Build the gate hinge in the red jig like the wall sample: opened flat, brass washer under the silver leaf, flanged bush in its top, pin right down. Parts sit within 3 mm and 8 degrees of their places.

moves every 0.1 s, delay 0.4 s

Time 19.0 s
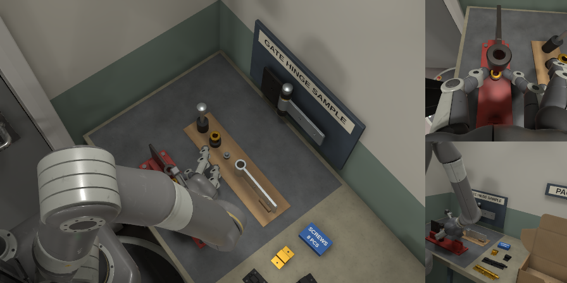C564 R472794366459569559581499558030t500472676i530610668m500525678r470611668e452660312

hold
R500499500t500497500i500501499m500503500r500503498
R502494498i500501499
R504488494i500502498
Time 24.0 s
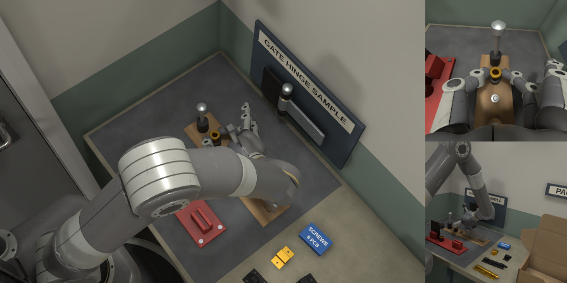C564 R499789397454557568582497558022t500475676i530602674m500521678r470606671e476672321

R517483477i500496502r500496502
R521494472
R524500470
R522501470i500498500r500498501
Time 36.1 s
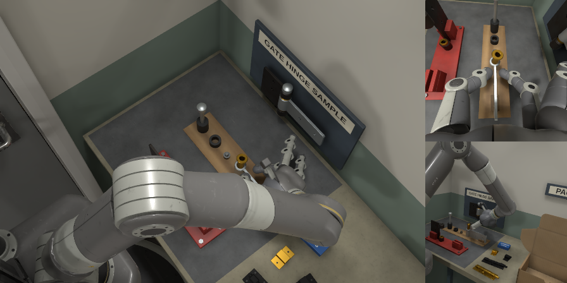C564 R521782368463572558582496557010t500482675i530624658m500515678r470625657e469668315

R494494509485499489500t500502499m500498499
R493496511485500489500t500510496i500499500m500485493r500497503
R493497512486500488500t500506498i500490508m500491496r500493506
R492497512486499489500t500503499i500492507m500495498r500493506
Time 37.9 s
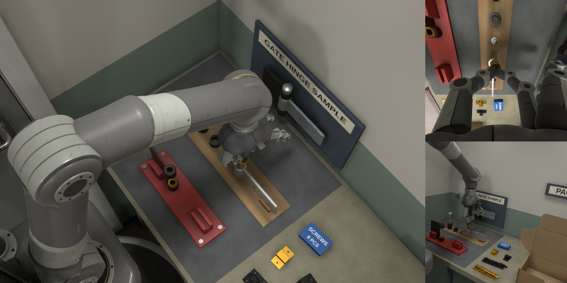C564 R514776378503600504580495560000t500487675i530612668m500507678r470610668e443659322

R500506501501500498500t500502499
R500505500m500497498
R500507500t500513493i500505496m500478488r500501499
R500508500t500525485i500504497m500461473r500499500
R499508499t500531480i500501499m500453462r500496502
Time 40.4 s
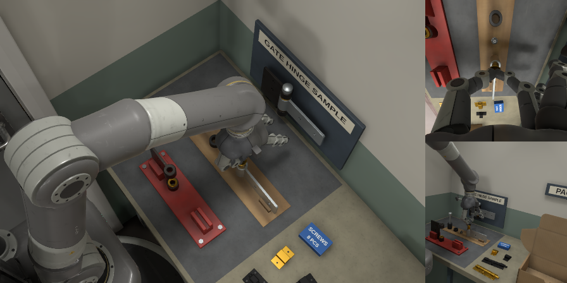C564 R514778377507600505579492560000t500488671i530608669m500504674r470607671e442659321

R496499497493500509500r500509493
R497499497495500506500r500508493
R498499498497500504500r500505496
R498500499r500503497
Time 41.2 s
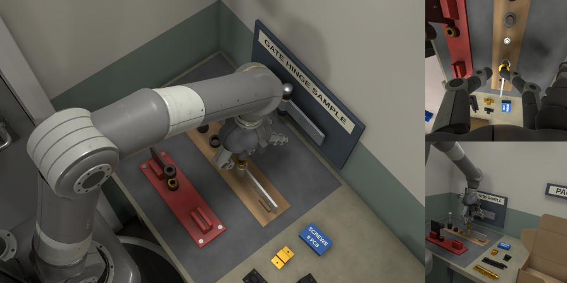C564 R510776375489599492579513560014t500480676i530625657m500518678r470624658e449661326

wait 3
R500503499
R500507498
R501508499
R501507501
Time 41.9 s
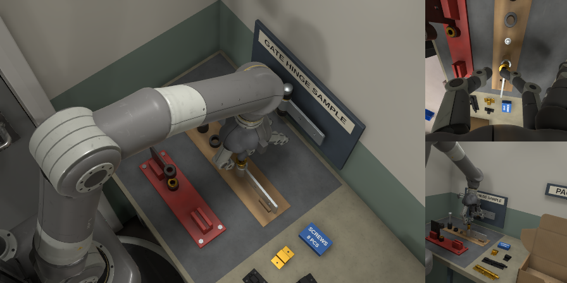C564 R510776375489599491579514560015t500480676i530625657m500518678r470625657e449661327

R501508501
R500510500500500501500m500503502
R499512500m500507504
R498514500m500510505
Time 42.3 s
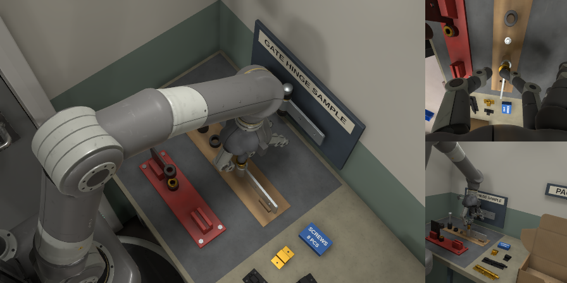C564 R511778374489599491579514560013t500480676i530625657m500517677r470625657e450662327

R497516500m500515507
R497517499m500519509
R497516499m500524512
Rm500528514
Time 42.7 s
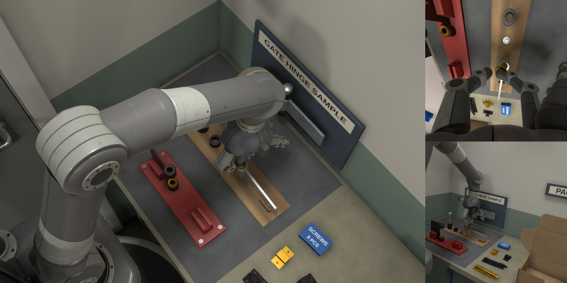C564 R511780375489599492579513560003t500480676i530625657m500507672r470625657e452662328

Rm500532515
Rm500536516
R497514498m500539516
R497512499m500541515
R498509499m500542514
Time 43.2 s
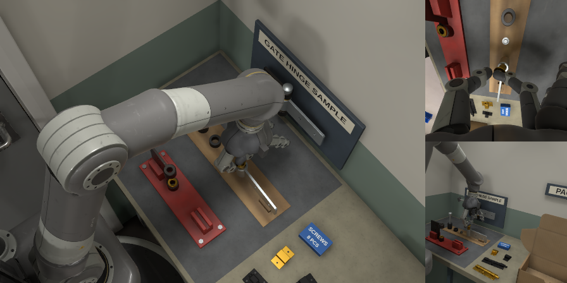C564 R512781375490599492579513560000t500480676i530625657m500503669r470625657e452662328

R498507499m500542513
R498505499m500542511
R499504499m500540509
R500502500m500538508
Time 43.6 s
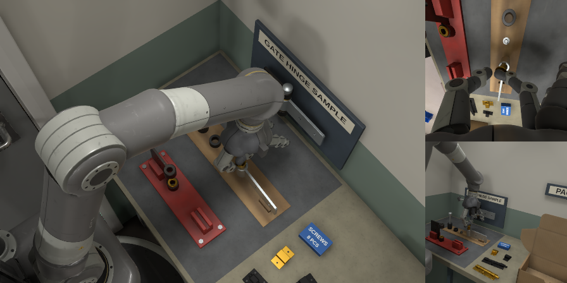C564 R511780375490599492579513560005t500480676i530625657m500508673r470625657e451662328

R501500501m500536507
R501498501m500513503
R501497502501500499500t500505498i500498502m500483495r500497502
R503498504503500496500t500512496i500493506m500467488r500493506
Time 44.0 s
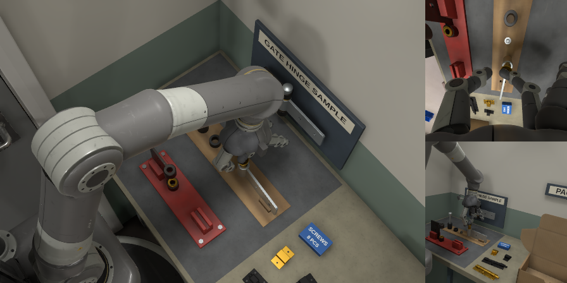C564 R511778374489599492579514560019t500480676i530625657m500523680r470625657e450662327

R503499503505500493500t500519492i500493506m500457481r500493506
R504501503507500491500t500518492i500492506m500468484r500492506
R503502503506500492500t500493503i500505496m500511505r500505496
R503501502505500494500t500491503m500512505
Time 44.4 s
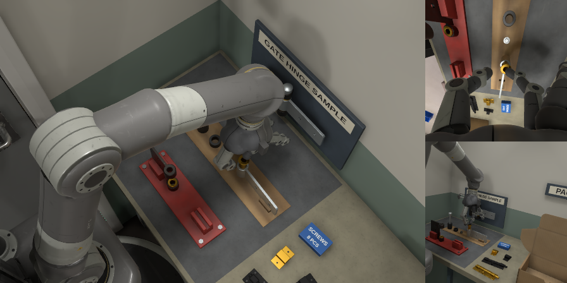C564 R511777375491599493579512560020t500482675i530624658m500525680r470623658e449661326

R502501502503500496500
R501501501502500498500
R500501501501500499500
hold
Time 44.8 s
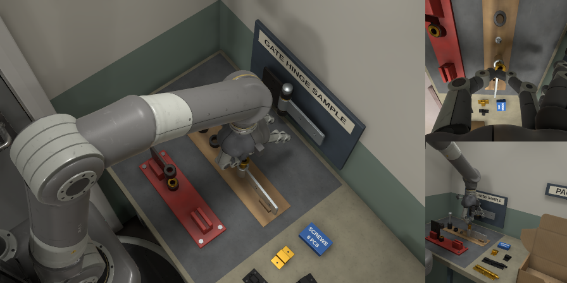C564 R513777377503600503580496560004t500485674i530623659m500512677r470622659e443659322

Rt500501500m500499500
hold
hold
hold
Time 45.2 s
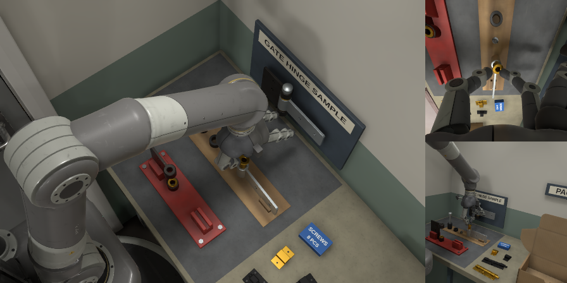C564 R513777377505600504580493560013t500481676i530625657m500517678r470624657e442659322

hold
R503503501
R505506501
R504507501
R502506500
R501505499
R500506499
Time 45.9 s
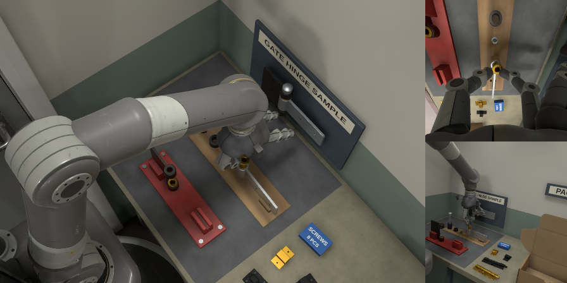C564 R514778377505600504580493560012t500481675i530625657m500517678r470624657e443659322

R500508499m500501500
R500510499
R500513500t500500501
R499515500t500505498i500499501m500493498
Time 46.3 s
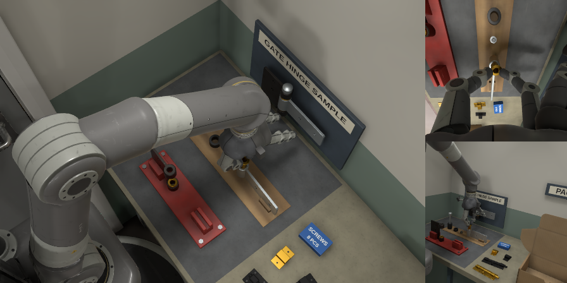C564 R515780377505600504580493560012t500481675i530625657m500517678r470624657e445660323

R498517500i500498502r500498502
R497518499i500497503r500497502
R498518499m500494501
Rr500498502
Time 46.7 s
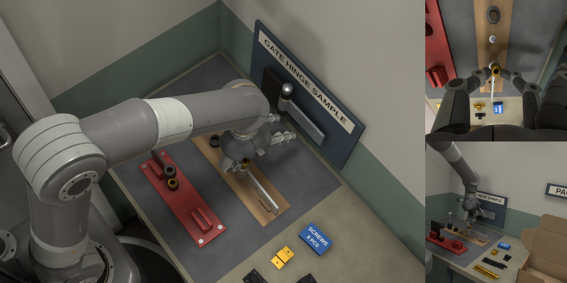C564 R516781377506600505580492560017t500477677i530625657m500517675r470624657e445660323

Rr500497502
Ri500499501m500490497
Rm500491497r500499501
Rt500506499i500498501m500489496r500503497
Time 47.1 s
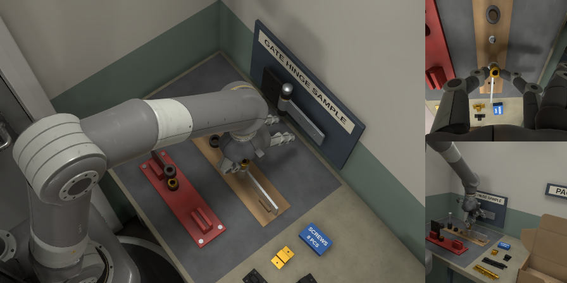C564 R515784377507600505580492560021t500476677i530622660m500520677r470621660e445660323

Ri500498501m500488495r500504496
Rt500507498i500499501m500487495r500501499
Rt500508497i500494504m500486494r500495503
Rt500507497i500494504m500488495r500495504
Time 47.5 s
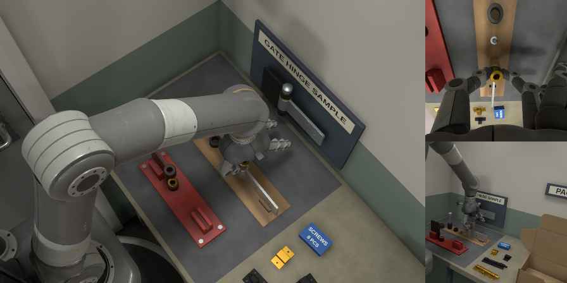C564 R515786377505600504580493560013t500480675i530621660m500516677r470616664e447661325

Rt500503499i500499501m500495498r500499501
Rt500499500i500505497m500501500r500503498
Rt500498500m500502500
Rt500496500m500503500r500502498
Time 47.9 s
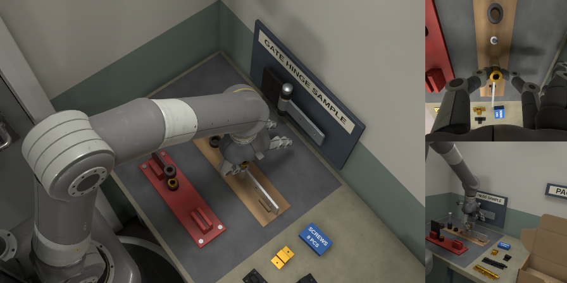C564 R515786377505600504580493560012t500480676i530614665m500516677r470615664e447660325

Rt500496500m500504500
Rt500492500i500503497m500508500r500503497
Rt500494500i500505496m500508501r500505496
Rr500505496
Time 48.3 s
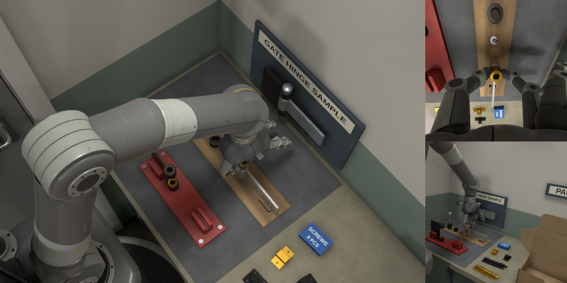C564 R515786377505600504580493560017t500478676i530619662m500518677r470618663e447660325

Rr500504497
R500499500i500505496
R500495500503500501500m500501500
R500490499506500503500
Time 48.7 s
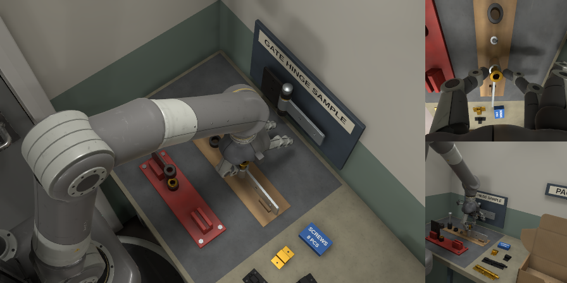C564 R515786377505600504580493560030t500472676i530619662m500525678r470621660e447660325

R500484498508501505500
R501482498510501506500t500504500m500496500
R500488497512501507500t500505500m500495500
R499495496514501508500t500505500m500495500
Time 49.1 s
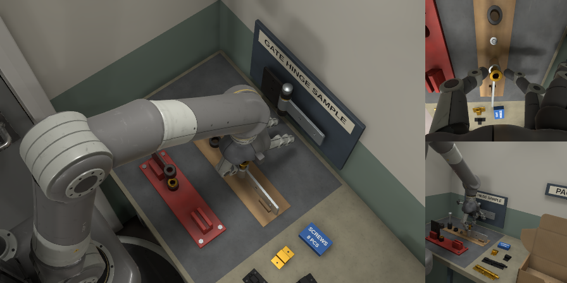C564 R515784377503600509580492560033t500471676i530624657m500527678r470624657e446660323

R499499496515501509500t500503499m500495499
R499500496515501509500t500516494i500496503m500476490r500496504
R499501496515501509500t500505499i500499501m500492498r500499500
R499502497516501509500t500515495i500495504m500480492r500496504
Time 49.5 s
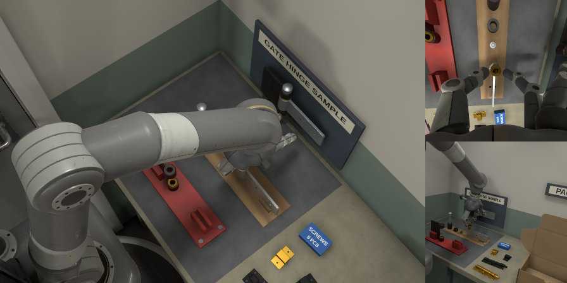C564 R515778376495597523581491558026t500474676i530625657m500524678r470624657e445659320

R499503497516501509500t500494503i500502498m500512505r500503498
R498503496515501509500
R498503496515501509500
R498503496515501509500
